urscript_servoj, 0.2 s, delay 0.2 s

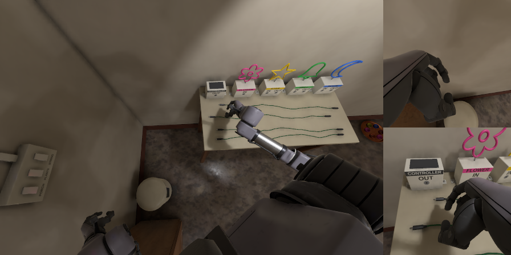R joints -27 34 119 2 -63 98, 377 -425 104, 34 31 -89, 43 -89 -15, 10, tips 16 29 109, 22 64 109, 5 44 74, -11 40 66, -27 37 60. L joints -26 6 134 -13 -79 80, 333 324 138, 31 -33 -89, -40 -90 19, 10, tips 15 -29 109, 22 -64 109, 5 -44 74, -11 -40 67, -27 -38 60. Torso joints 540. Base. Head -38 69. Camera 204 -35 827, 29 -22 -93, -62 -79 0
servoj([-0.4679, 0.5870, 2.0812, 0.0288, -1.0978, 1.7067]) # right
rq_move(229) # right
set_thumb([0.016, 0.029, 0.109]) # right
set_index([0.022, 0.064, 0.109]) # right
set_middle([0.005, 0.044, 0.074]) # right
set_ring([-0.011, 0.040, 0.066]) # right
set_little([-0.027, 0.037, 0.060]) # right
servoj([-0.4555, 0.1080, 2.3379, -0.2244, -1.3770, 1.3971]) # left
rq_move(230) # left
set_thumb([0.015, -0.029, 0.109]) # left
set_index([0.022, -0.064, 0.109]) # left
set_middle([0.005, -0.044, 0.074]) # left
set_ring([-0.011, -0.040, 0.067]) # left
set_little([-0.027, -0.038, 0.060]) # left
set_torso([0.540])
set_base([0.000, 0.000, 0.0000])
set_head([-0.6636, 1.2000])

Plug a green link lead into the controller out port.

servoj([-0.3721, 0.6559, 1.7586, 0.0705, -0.7776, 1.6431]) # right
rq_move(228) # right
set_middle([0.005, 0.044, 0.075]) # right
set_ring([-0.011, 0.040, 0.067]) # right
servoj([-0.4551, 0.1062, 2.3372, -0.2269, -1.3766, 1.3960]) # left
rq_move(229) # left
set_middle([0.005, -0.043, 0.075]) # left
set_ring([-0.011, -0.041, 0.066]) # left
set_little([-0.027, -0.037, 0.060]) # left
